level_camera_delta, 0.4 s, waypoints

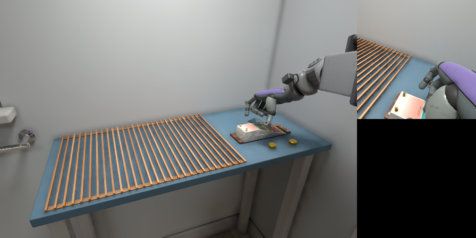R 235 327 631, -44 88 -16, -36 0 93, 32, tips 15 12 109, 15 83 110, 6 36 87, -9 32 78, -18 32 70. Base. Camera 396, 0 45 89, 100 1 0

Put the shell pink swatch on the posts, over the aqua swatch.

R499495496501500496503t500497505i499503505m500500500r500500499l501500500 B500500500
